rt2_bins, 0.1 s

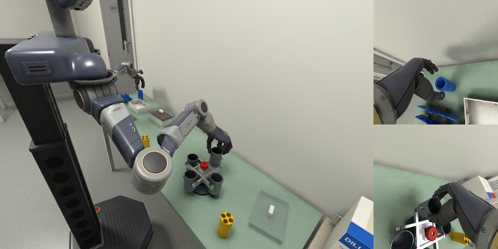R 505 -328 165, -1 -1 -100, 92 -38 -1, 44, tips 15 15 124, 24 74 125, 6 75 126, -10 43 56, -22 42 51. L 450 706 118, 0 0 -100, -77 -64 0, 62, tips 15 -9 124, 24 -85 125, 6 -86 125, -10 -40 66, -21 -39 60. Base. Camera 72 -787 657, 43 74 -51, 88 -48 5

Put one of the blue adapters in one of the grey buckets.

0 128 128 118 128 128 128 177 128 128 128 128 128 128 128 128 128 128 128 128 128 128 128 128 128 128 128 128 128 91 128 128 128 128 128 128 128 128 128 128 128 128 128 128 128 128 128 128
